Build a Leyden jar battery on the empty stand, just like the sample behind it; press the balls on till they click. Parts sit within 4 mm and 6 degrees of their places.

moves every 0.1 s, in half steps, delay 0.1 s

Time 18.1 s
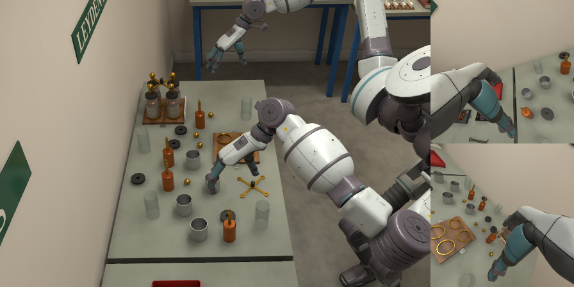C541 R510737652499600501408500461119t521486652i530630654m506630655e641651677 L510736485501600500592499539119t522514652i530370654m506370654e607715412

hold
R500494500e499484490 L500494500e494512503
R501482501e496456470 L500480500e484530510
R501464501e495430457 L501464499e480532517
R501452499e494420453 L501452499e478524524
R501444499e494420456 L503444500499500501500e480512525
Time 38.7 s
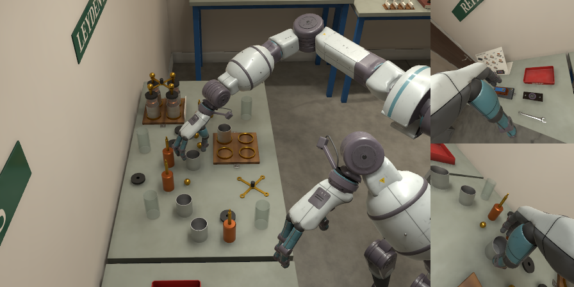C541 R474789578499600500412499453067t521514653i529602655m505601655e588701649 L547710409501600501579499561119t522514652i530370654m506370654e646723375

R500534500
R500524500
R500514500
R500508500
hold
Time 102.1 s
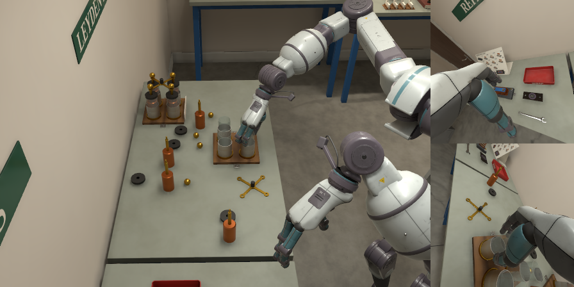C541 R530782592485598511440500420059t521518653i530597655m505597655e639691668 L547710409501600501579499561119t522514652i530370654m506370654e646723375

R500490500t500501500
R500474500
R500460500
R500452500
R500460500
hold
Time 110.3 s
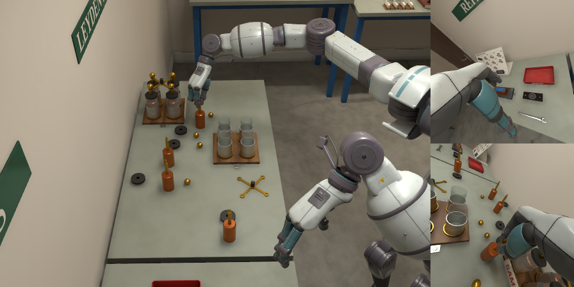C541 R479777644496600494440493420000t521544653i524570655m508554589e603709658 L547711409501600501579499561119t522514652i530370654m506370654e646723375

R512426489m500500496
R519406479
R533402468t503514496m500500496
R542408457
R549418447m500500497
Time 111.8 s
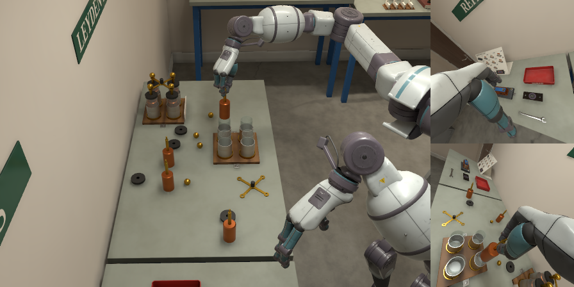C541 R506744616495600495440493420000t521544653i524570655m508555579e629702667 L547711409501600501579499561119t522514652i530370654m506370654e646723375

hold
hold
hold
R499500501
hold
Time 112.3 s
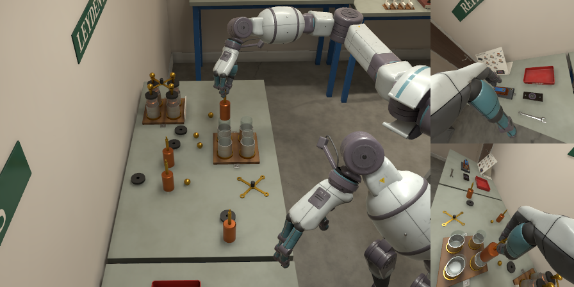C541 R506745616496600494440493420000t521544653i524570655m508555579e629702667 L547710409501600501579499561119t522514652i530370654m506370654e646723375

R500500500
R500504500
R499508499499500501500
R499514499
R500520500
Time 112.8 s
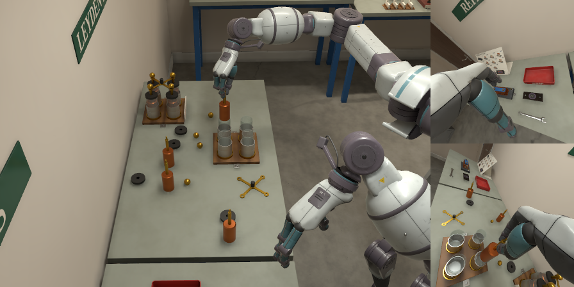C541 R505746616495600494440492420000t521544653i524570655m508555579e629702667 L547710409501600501579499561119t522514652i530370654m506370654e646723375

R500530500
R501542499
R501556499
R500564500
R500568500
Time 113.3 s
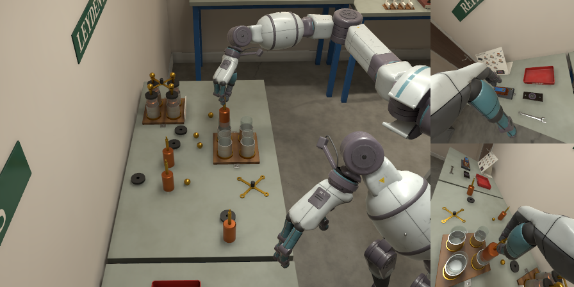C541 R505756616495600494440492420000t521544653i524570655m508555579e629704667 L547710409501600501579499561119t522514652i530370654m506370654e646723375

R501566499
R501554499
R500540500t503511497i502490497
R500524500t501504499i501497499
R500512500t500499500i500501500
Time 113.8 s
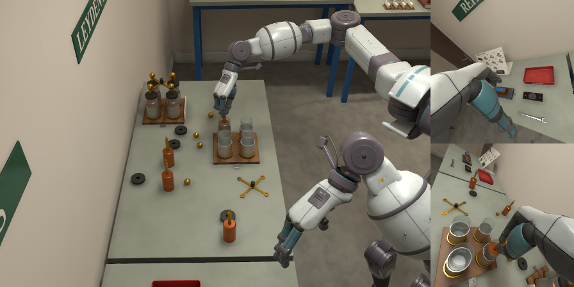C541 R505771616495600493441492420000t521544653i524570655m508555579e628705667 L547710409501600501579499561119t522514652i530370654m506370654e646723375

hold
Rt500499500
Rt500499500i500501500
Rt500497500i499503500
Rt500494500i499507500m500499503
Rm500500505
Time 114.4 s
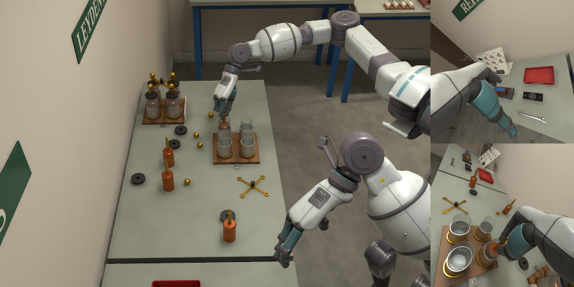C541 R505772616495600493440492420003t521541653i524573655m508555579e628706667 L547710409501600501579499561119t522514652i530370654m506370654e646723375

Rt501498500m500497507
Rm500500508
R500484500
R500460500m500501505e507500502
R497444497
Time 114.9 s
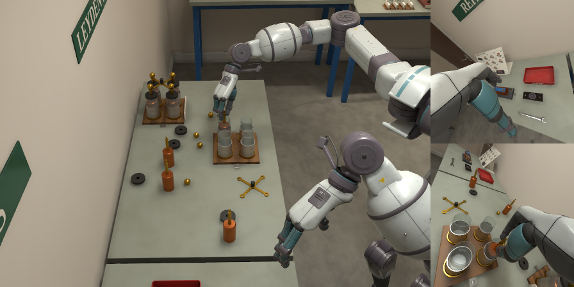C541 R505771616495600493441492420009t521537653i523579655m509554588e628705667 L547711409501600501579499561119t522514652i530370654m506370654e646723375

R490440493m500500503
R468450481
R441462465m500501502
R417478452
R408488444m500500501
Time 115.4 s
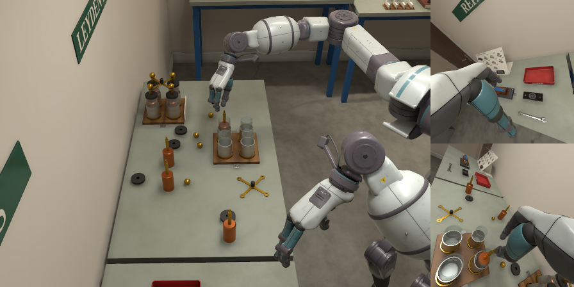C541 R499758612495600493441492420009t521537653i523579655m509554592e622704666 L547710409501600500579499561119t522514652i530370654m506370654e646723375

R404494443
R405496442501500501500
R406500443
R405508444
R405512444
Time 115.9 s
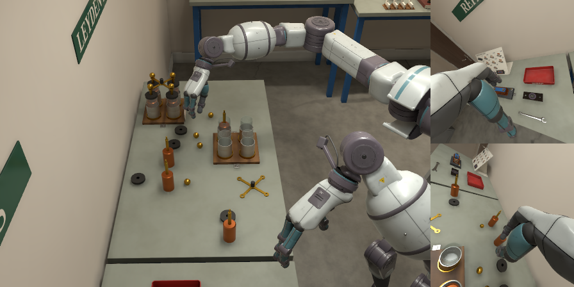C541 R476756598496600493441492420010t521537653i523579655m509554593e597706655 L547710409501600500579499561119t522514652i530370654m506370654e646723375

R405518444
R412522449
R423528455
R447528468
R469526482
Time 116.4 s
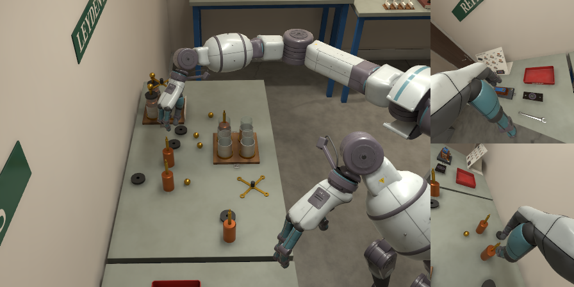C541 R453761584496600493441492420009t521537653i523579655m509554593e575712639 L547711409501600500579499561119t522514652i530370654m506370654e646723375

R487518496
hold
R501502501501500501500
R500500500
hold
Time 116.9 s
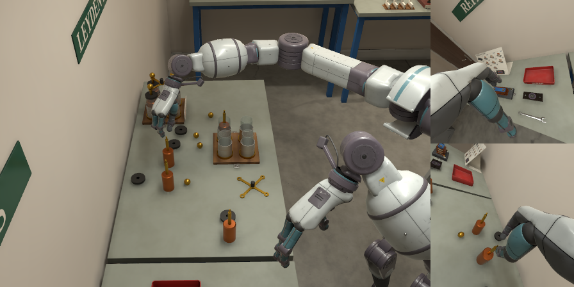C541 R449765582495600494441492420009t522537653i523579655m509554593e572713636 L547710409501600501579499561119t522514652i530370654m506370654e646723375

R499512501
R499530501
R500544503
R500548500
R500544500
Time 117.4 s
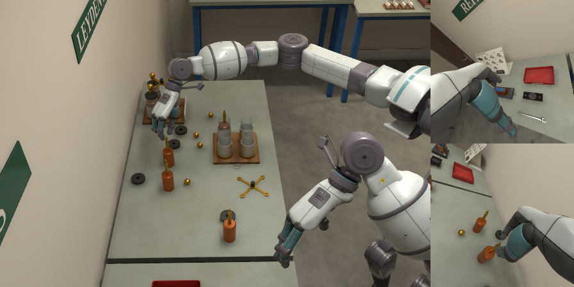C541 R448770582495600494441493420009t522537653i523579655m509554593e572714636 L547710409501600501579499561119t522514652i530370654m506370654e646723375

R501534499
R500522500
R500510500
R500504500
hold
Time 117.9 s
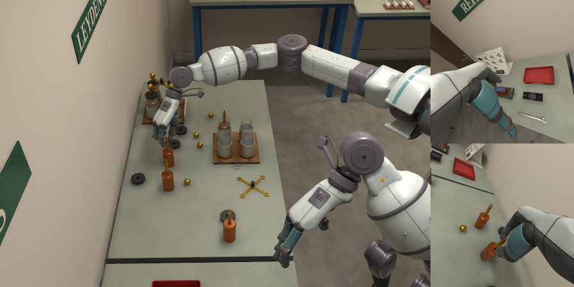C541 R448777582495600494441493420009t522537653i523579655m509554593e571715635 L547710409501600501579499561119t522514652i530370654m506370654e646723375

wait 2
Rt500501500i500497500
R500498500t500504500i501495500
Ri501495500
Ri501495500
Rt500503500i500495500
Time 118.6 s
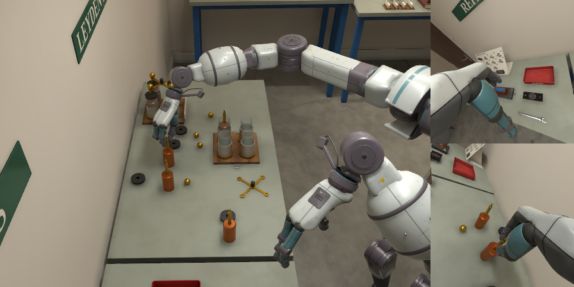C541 R448777582495600494441492420004t522540653i524575655m509554593e571715635 L547710409501600501579499561119t522514652i530370654m506370654e646723375

Rt500503500i500495500
Rt500503500i501494500
Rt500501500i501496499
Rt500507498i501491497m500500497
Rt501513495i502487494m500499496
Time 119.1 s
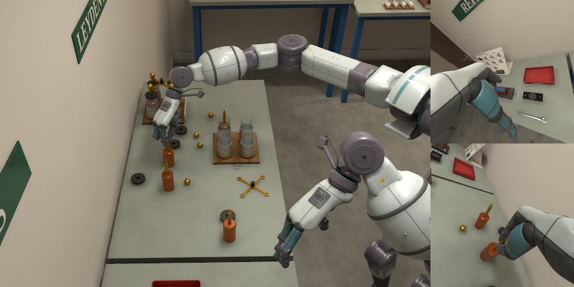C541 R448777582495600494441492420000t522542653i525571656m509554593e571715635 L547710409501600501579499561119t522514652i530370654m506370654e646723375

R500498500t501515495i502486494
R500492500t502515496i503485495m500500496
R504472501t502515496m500500496
R513450504m500500496
R532426513m500500496
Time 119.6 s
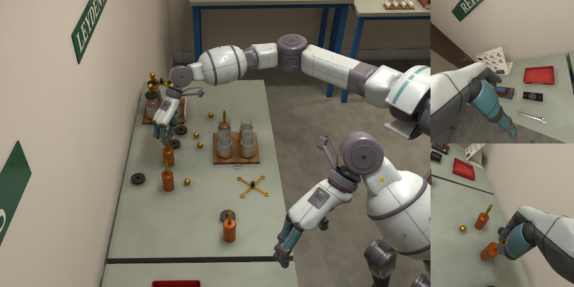C541 R449776582495600494441493420000t521543653i525570655m509554587e572714636 L547711409501600501579499561119t522514652i530370654m506370654e646723375

R552410522t502513496i501486495m500500496
R569408531t503514495i501485494m500500496
R577416534m500500496e567482555
R584424536m500501497e574486554
R587430536t504515496e577490551
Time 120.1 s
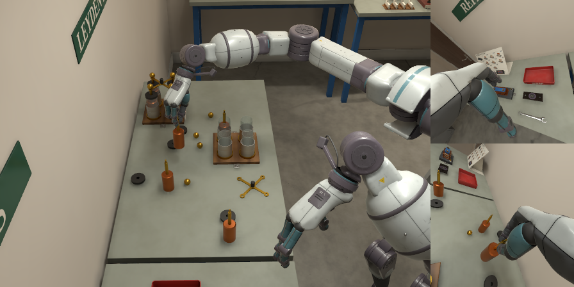C541 R462755588494600495441492420000t520543653i524569655m509554581e584709647 L547710409501600501579499561119t522514652i530370654m506370654e646723375

R590434539e575486547
R594440540e578488544
R595442541e585492543
R595446541e584494538
R598452542e587496536
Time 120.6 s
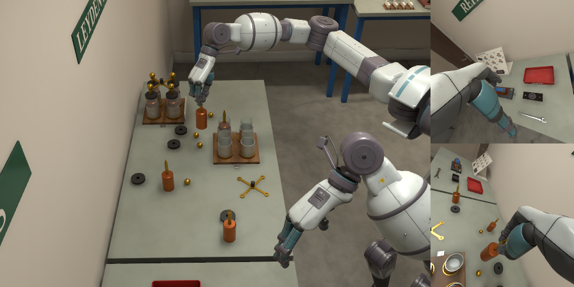C541 R485739598494600495441492420000t520543653i524569655m509555579e605706659 L547711409501600501579499561119t522514652i530370654m506370654e646723375

R602460543
R604468544
R605478546
R605498546e601506522
R600520543t505516495i502486495m500501499e603514518
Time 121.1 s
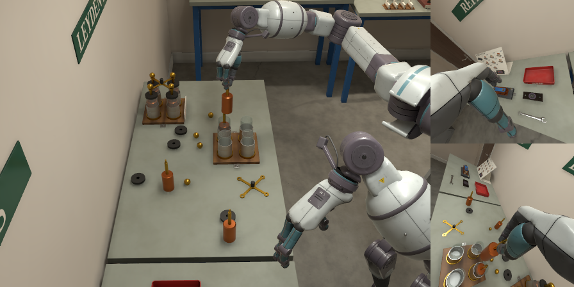C541 R511730609494600495441492420000t520543653i524569655m509555579e630704668 L547711409501600501579499561119t522514652i530370654m506370654e646723375

R577548531e586518512
R551566521e565516507
R524562510e537514504
R507544504e516510502
R501524501
